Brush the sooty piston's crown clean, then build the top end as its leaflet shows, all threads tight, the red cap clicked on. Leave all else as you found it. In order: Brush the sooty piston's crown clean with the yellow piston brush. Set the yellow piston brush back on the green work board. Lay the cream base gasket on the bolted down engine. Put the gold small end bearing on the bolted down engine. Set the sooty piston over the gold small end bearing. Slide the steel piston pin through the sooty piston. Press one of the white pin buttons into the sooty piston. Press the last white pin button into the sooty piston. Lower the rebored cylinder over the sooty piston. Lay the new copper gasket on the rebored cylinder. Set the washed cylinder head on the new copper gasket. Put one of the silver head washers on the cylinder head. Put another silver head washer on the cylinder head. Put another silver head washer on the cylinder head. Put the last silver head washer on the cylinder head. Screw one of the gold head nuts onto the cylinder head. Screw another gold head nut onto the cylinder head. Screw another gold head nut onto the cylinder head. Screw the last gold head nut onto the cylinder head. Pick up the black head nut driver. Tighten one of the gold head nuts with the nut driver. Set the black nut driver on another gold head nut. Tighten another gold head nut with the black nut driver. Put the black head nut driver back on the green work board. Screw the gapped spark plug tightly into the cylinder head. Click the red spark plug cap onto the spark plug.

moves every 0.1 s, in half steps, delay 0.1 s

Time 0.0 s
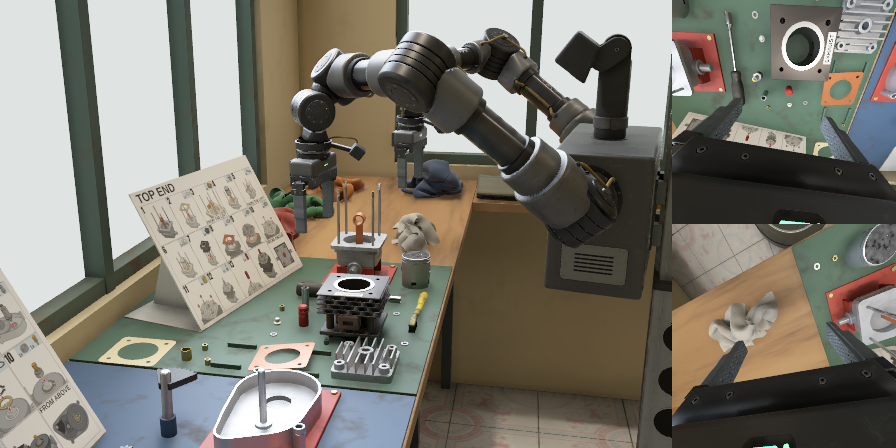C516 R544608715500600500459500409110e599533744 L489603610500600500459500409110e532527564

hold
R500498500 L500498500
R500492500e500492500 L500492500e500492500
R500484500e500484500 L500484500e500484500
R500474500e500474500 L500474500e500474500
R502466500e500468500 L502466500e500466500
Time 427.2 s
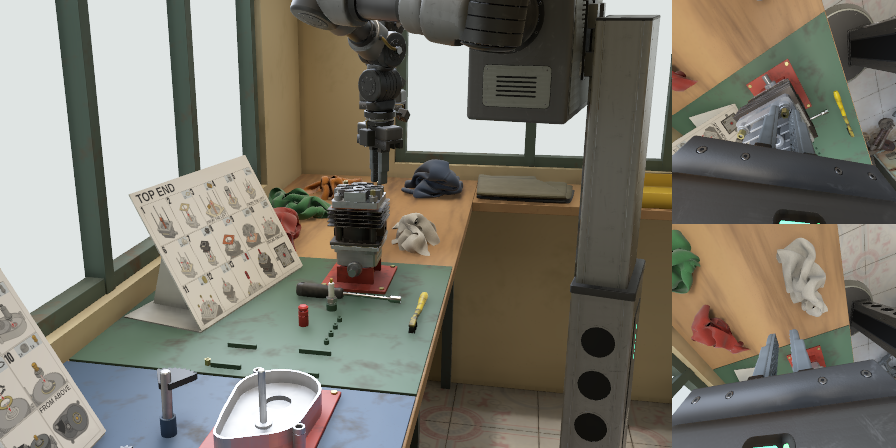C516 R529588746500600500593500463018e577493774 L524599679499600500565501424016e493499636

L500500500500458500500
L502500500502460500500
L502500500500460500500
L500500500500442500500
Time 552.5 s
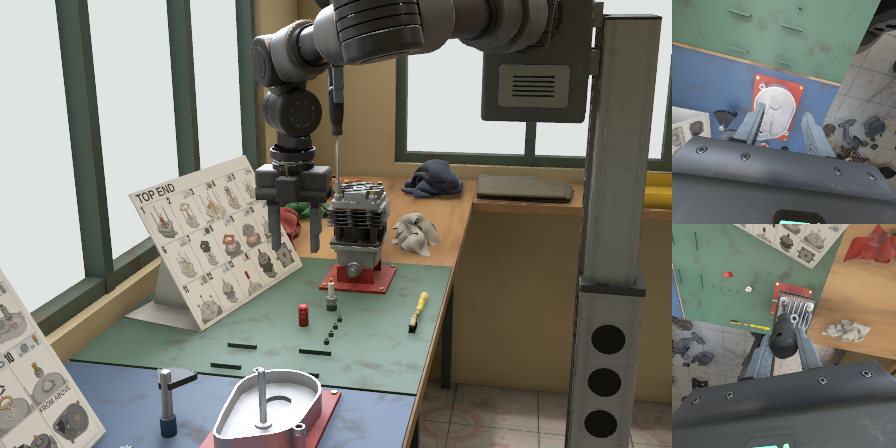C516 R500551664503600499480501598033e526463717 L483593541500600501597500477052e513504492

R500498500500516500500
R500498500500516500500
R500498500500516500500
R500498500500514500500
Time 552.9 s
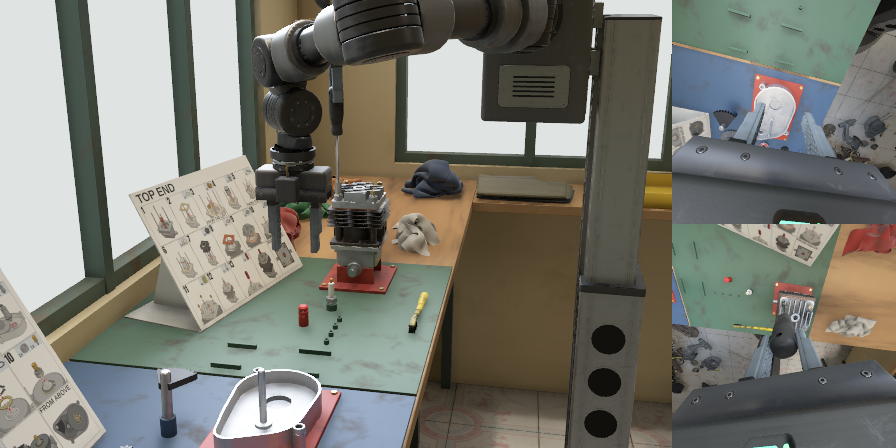C516 R500551664503600499488501599033e527463717 L483593541500600501597500477052e513504492

R500498500500514500500
R500498500500514500500
R500498500500516500500
R500498500500516500500
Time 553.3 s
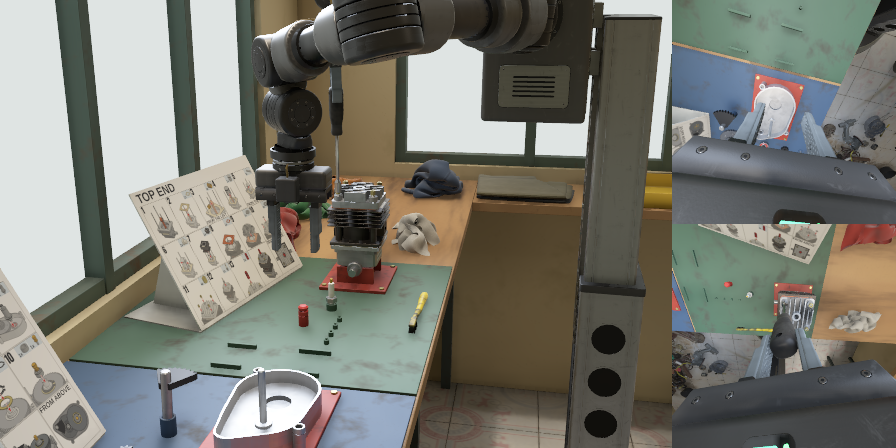C516 R500551664503600499495501600033e527463717 L483593541500600501597500477052e513504492

R500498500500516500500
R500498500500516500500
R500498500500516500500
R500500500500500500500
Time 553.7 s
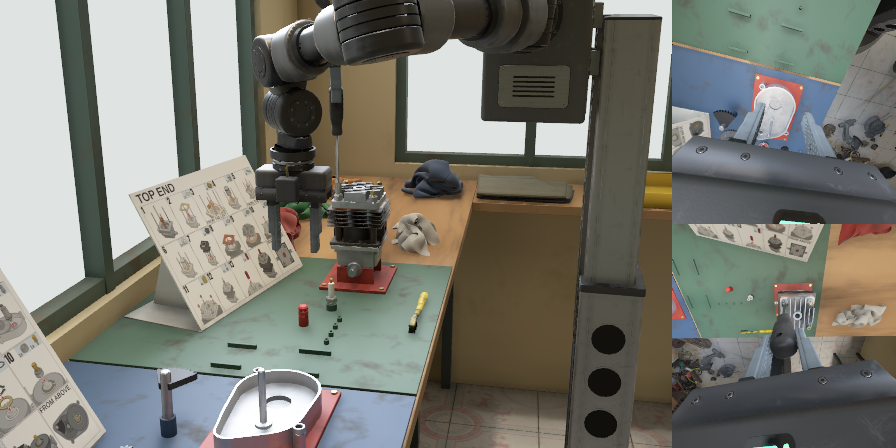C516 R500551664502600499504501600033e526464718 L483593541500600501597500477052e513504492

hold
hold
hold
hold
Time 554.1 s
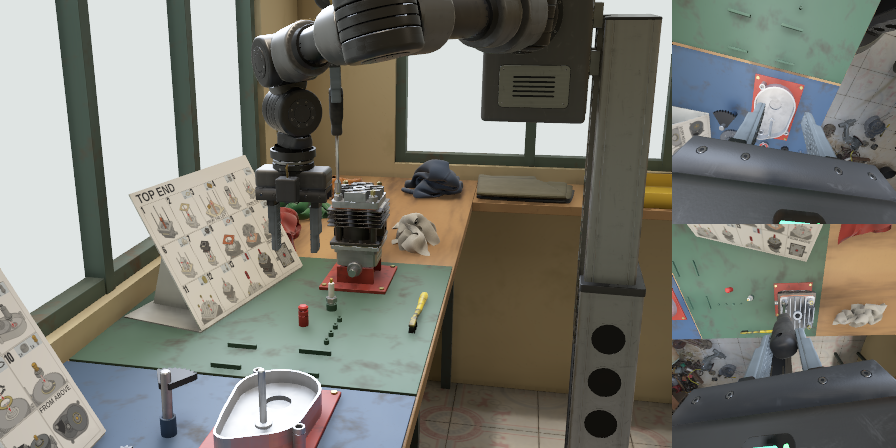C516 R500551664503600499503501600033e526464717 L483593541500600501597500477052e513504492

hold
R502498500
R500498500500496500500
R500494500
R500490500500496500500e506484497
R502488500e511478495
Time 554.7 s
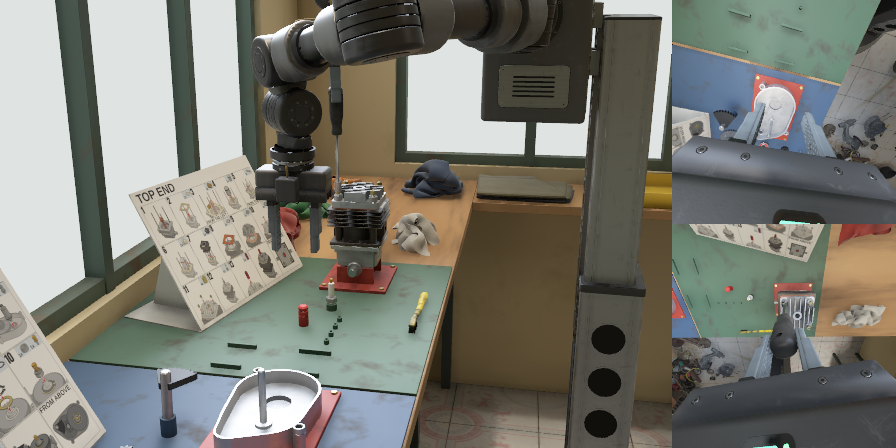C516 R500551664503600499501501600033e526464717 L483593541500600501597500477052e513504492

R502488500500496500500e513474493
R502490500e509482495
R500492500e506486497
R500494500e502494500
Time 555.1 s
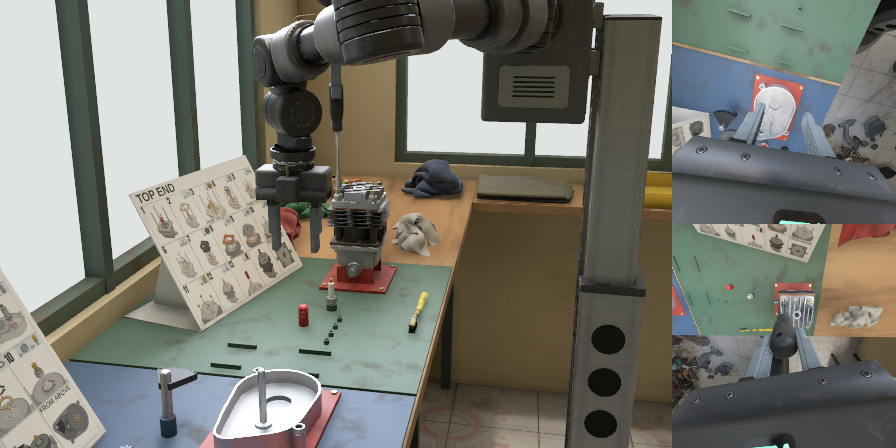C516 R500548664503600499499501600033e528459716 L483593541500600501597500477052e513504492

Re502498500
hold
hold
hold
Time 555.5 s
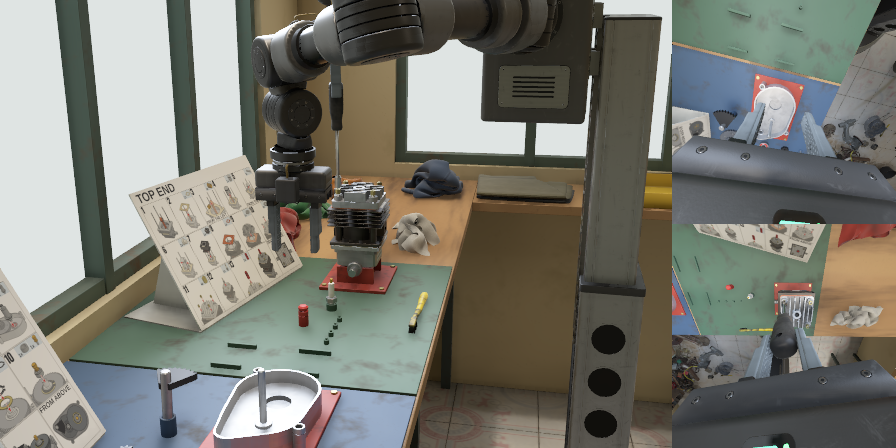C516 R500548664503600499499501600033e529459716 L483593541500600501597500477052e513504492

R500494500 L505498509504500498503
R500488500 L512496521508502497500
R502476500 L523492543517504492500
R506468499500494502500 L533486564525504489500
R523472491500482502500 L546482590536506482500
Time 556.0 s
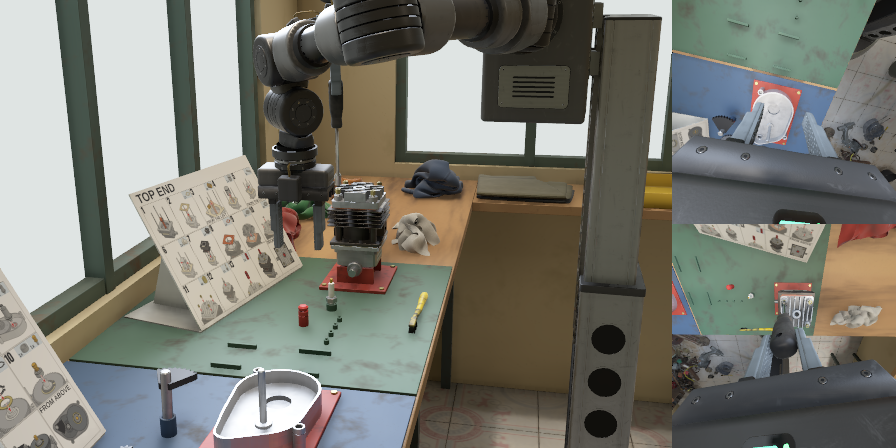C516 R500546664503600499500501600033e529458716 L485593544502600506597499476055e513504492

R541484479500466500500 L556478607543508481500
R560496469500452498500 L563474618549510478500
R567502464500442500500 L564472620551508478500e502510498
R573506462500438500500 L562470622551508476500e495510505
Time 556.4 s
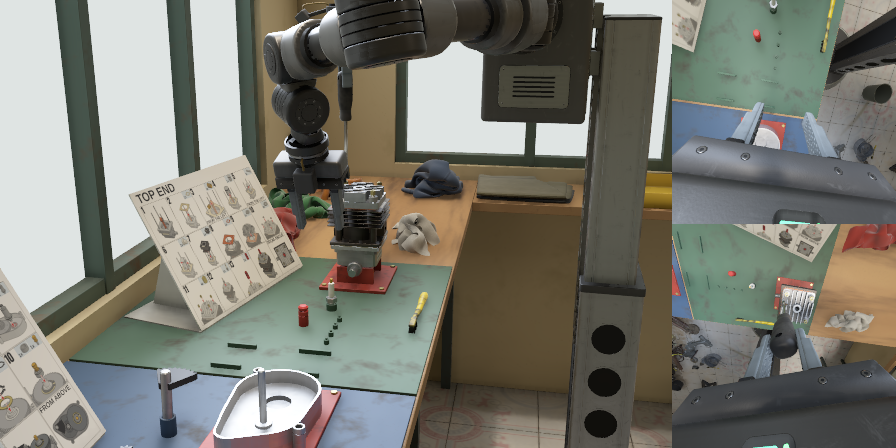C516 R506543661503600499481501598033e531455715 L494589563514594530595495471055e514506491

R573512460500436500500 L562468624551508478500
R573526462500438498500 L562468622553508478500
R569538464500440498500e488508462 L562466622555508478500
R562552467500446498500e481518457 L562466620555506480500
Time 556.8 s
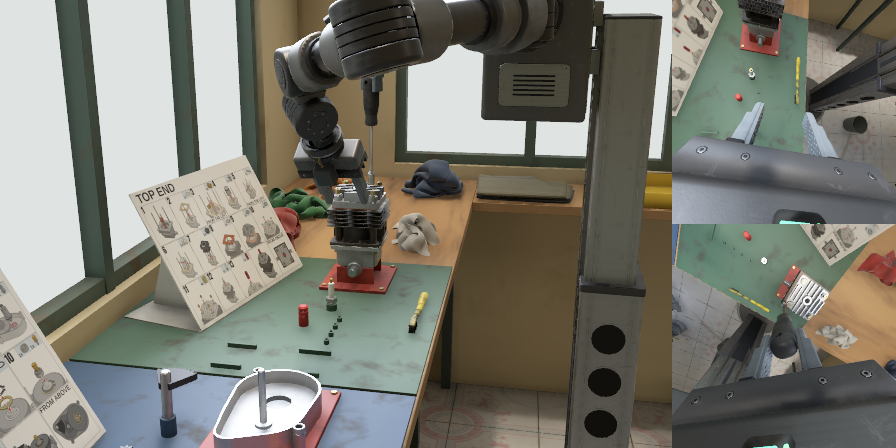C516 R520545654502600501443501582033e531453710 L506583586529577557593492464055e512509493

R556560470500454500500 L560466620555504480500
R547560475500462500500 L561464618555504480500
R541558481500466498500 L559466618553504480500e469564543
R530548485500472498500 L559466616552504482500e465572554
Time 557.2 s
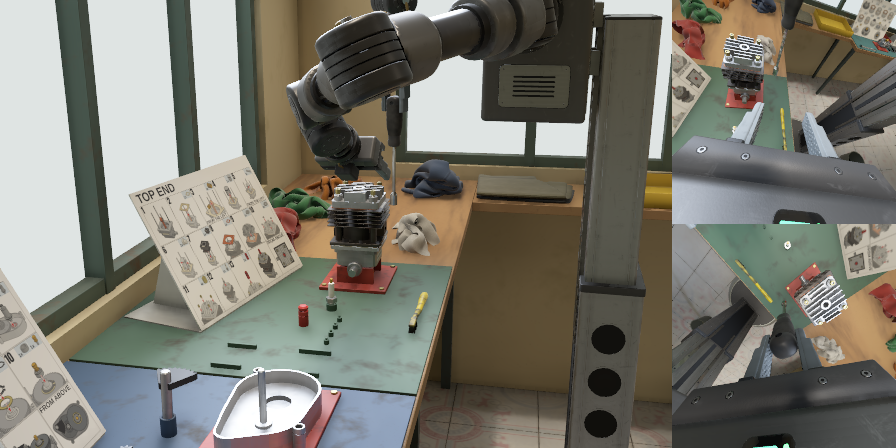C516 R531556648502600502420500560033e526457702 L517577608540549577590494457055e508518498

R523538489500480500500 L555466611550502482500e469580561
R517524492500486500500 L549470596546502485500
R513514495500492500500 L541474577538502486500
R506506497 L530482554527500491500
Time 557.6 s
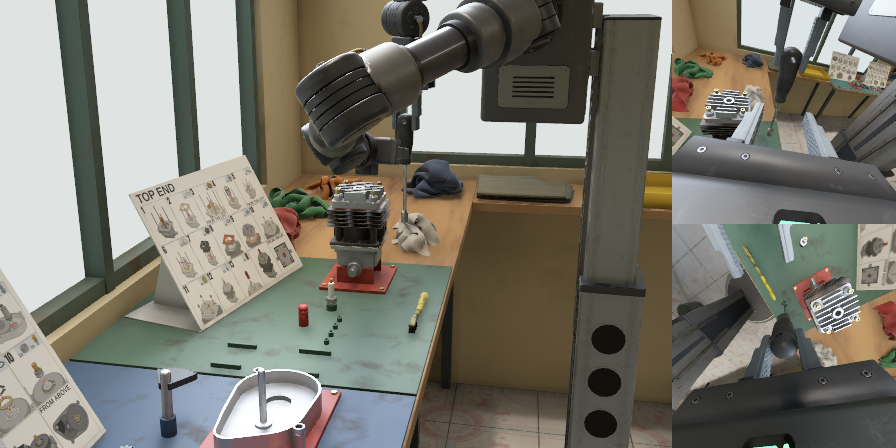C516 R536564646502600502412501548033e523463696 L527571629546518587589497454055e502532509

R502502500500498500500 L518488536517500494500
L508494517508500497500
L503498506504500498500
hold
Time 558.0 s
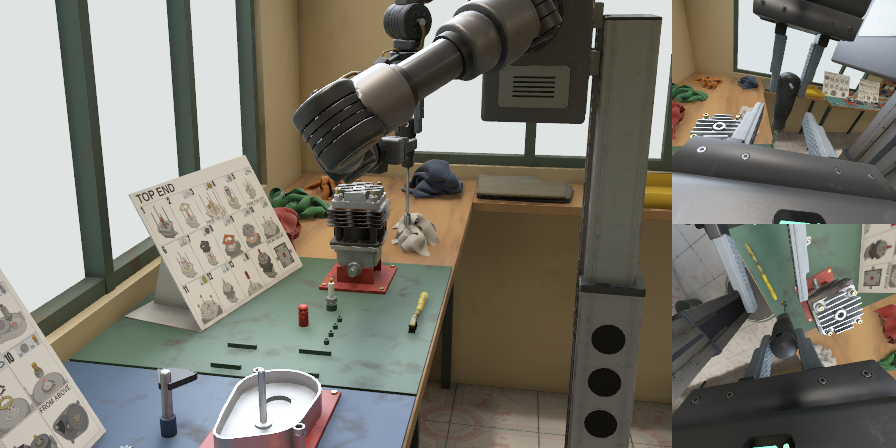C516 R536565645502600502411501546033e523464695 L532568636547504588588500453055e501540515

hold
L507500509
L512500520
L516500532
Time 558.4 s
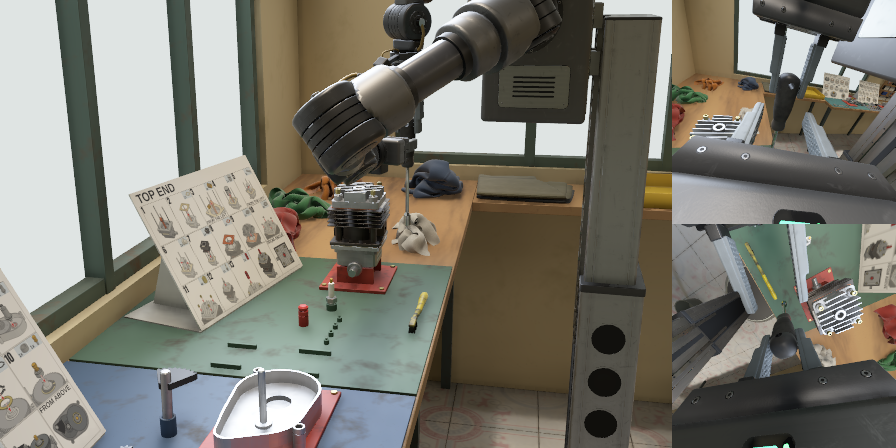C516 R536565645502600502411501546033e523463695 L532568637547504588588500453055e500542516

L518502536
L522502539
L522502537
L518502532
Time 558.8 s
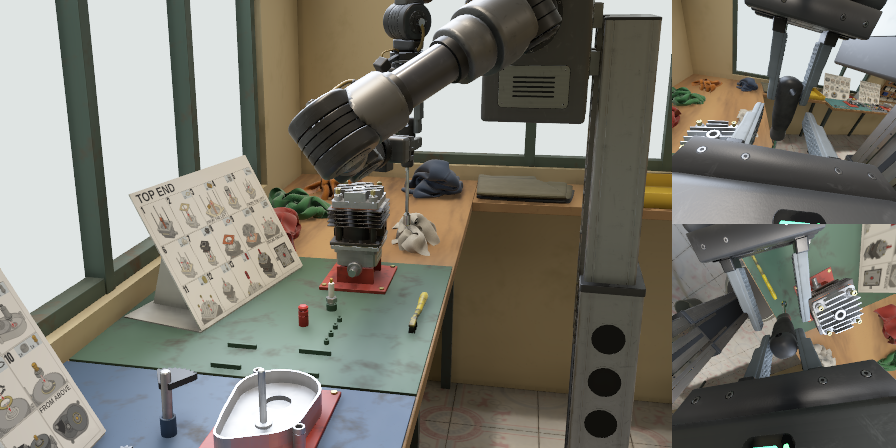C516 R536565645502600502411501546033e523463695 L535568643547504588588500453055e499544521

L513502524e491510527
L509500513e494502515
hold
hold
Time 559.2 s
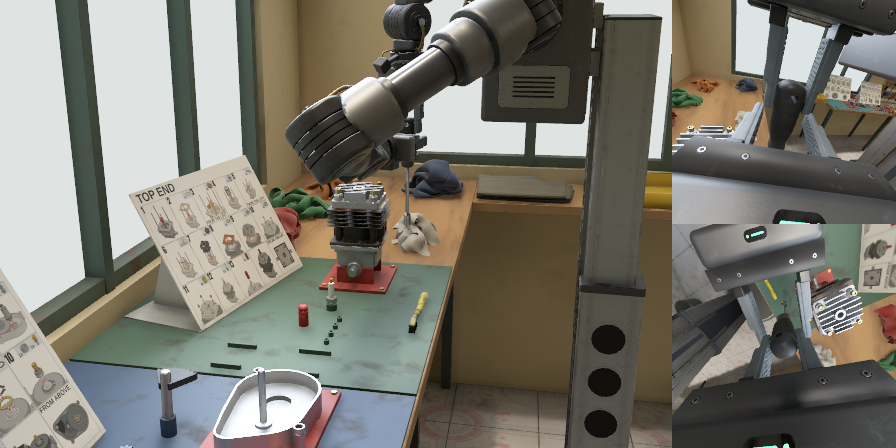C516 R536565645502600502411501546033e523463695 L538569648547504588588500453055e497547526

L500500500502500500460
L500500500502500500460
L500500500500500500460
L500500500500500500460
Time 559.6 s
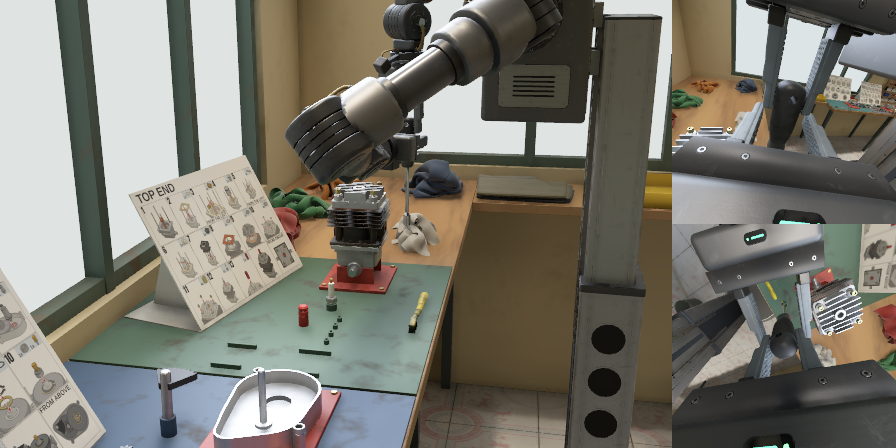C516 R536565645502600502411501546033e523463695 L538569648547503588588500453050e497547526

L500500500500500500464
hold
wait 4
R500500500500500500520
hold
